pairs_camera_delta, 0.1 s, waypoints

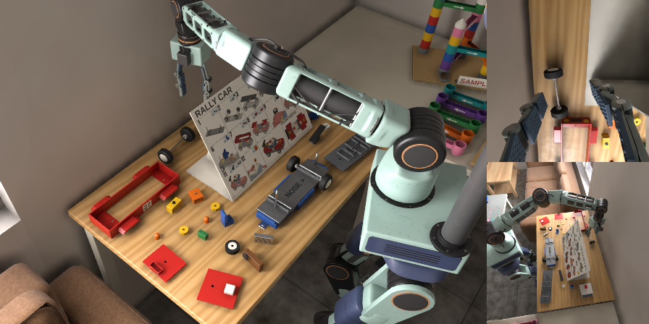R -146 -209 1470, 0 69 72, 92 28 -27, 67. Base. Camera 1138, 1 -69 -73

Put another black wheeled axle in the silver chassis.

position x=-33 y=+57 z=+79 rotation rx=-0.1 ry=+4.5 rz=+5.9 | base forward=+0 left=+0 turn_left=+0.0
